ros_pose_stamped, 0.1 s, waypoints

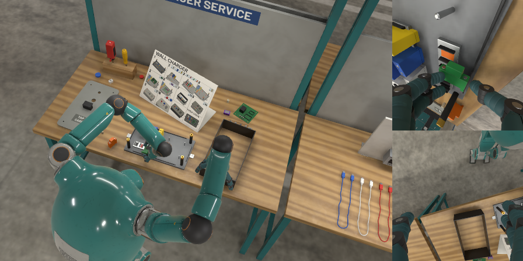R 285 -338 415, 0 0 -100, 0 100 0, 126, tips 0 -75 146, 12 74 147, -12 74 147. L 408 101 48, 16 59 -79, -86 -31 -41, 36, tips 0 27 145, 12 -26 146, -12 -25 146. Base. Camera -414 -576 1737, 52 26 -81, 54 -84 8
right_pose: {position: {x: 0.2847, y: -0.3380, z: 0.4151}, orientation: {x: -0.001, y: 1.000, z: -0.001, w: 0.001}}
right_gripper: {position: 0.1261}
right_thumb: {thumb_x: 0.0000, thumb_y: -0.0749, thumb_z: 0.1456}
right_index: {index_x: 0.0115, index_y: 0.0736, index_z: 0.1467}
right_middle: {middle_x: -0.0115, middle_y: 0.0736, middle_z: 0.1467}
left_pose: {position: {x: 0.4080, y: 0.1015, z: 0.0484}, orientation: {x: -0.805, y: 0.497, z: 0.092, w: 0.309}}
left_gripper: {position: 0.0358}
left_thumb: {thumb_x: 0.0000, thumb_y: 0.0270, thumb_z: 0.1455}
left_index: {index_x: 0.0115, index_y: -0.0265, index_z: 0.1465}
left_middle: {middle_x: -0.0115, middle_y: -0.0254, middle_z: 0.1464}
base: {forward: 0.0000, left: 0.0000, turn_left: 0.000}

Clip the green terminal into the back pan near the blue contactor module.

right_pose: {position: {x: 0.2849, y: -0.3380, z: 0.4151}, orientation: {x: 0.000, y: 1.000, z: 0.000, w: 0.001}}
left_pose: {position: {x: 0.4081, y: 0.1018, z: 0.0478}, orientation: {x: -0.805, y: 0.498, z: 0.095, w: 0.308}}
left_gripper: {position: 0.0316}
left_thumb: {thumb_x: 0.0000, thumb_y: 0.0245, thumb_z: 0.1455}
left_index: {index_x: 0.0115, index_y: -0.0241, index_z: 0.1465}
left_middle: {middle_x: -0.0115, middle_y: -0.0234, middle_z: 0.1464}
base: {forward: 0.0005, left: 0.0005, turn_left: 0.000}
